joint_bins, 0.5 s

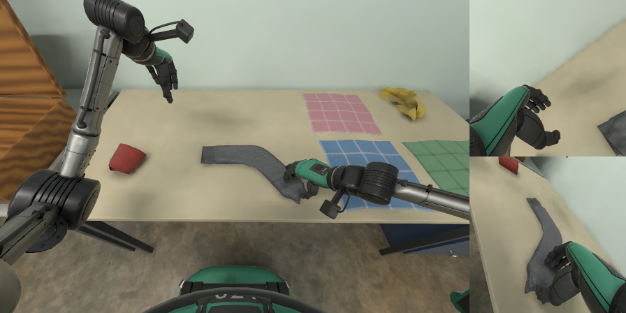R joints 35 81 -60 133 40 -35 31, 385 -186 808, 7 5 -100, 81 59 9, 49, tips 15 15 124, 21 79 126, 4 79 125, -13 80 121, -28 82 109. L joints 53 21 -22 102 21 -103 27, 584 182 1005, 0 1 -100, -100 -6 0, 51, tips 15 -14 124, 21 -79 125, 4 -80 125, -12 -80 121, -27 -82 109. Torso joints 240. Base. Head 0 45. Camera 136 0 1284, 61 0 -79, 0 -100 0

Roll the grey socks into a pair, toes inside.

126 126 127 125 124 130 129 130 128 128 128 128 128 128 128 128 128 128 128 128 128 128 128 128 128 128 128 128 128 128 134 128 128 128 128 128 128 128 128 128 128 128 128 128 128 128 128 128 128 128 128 128
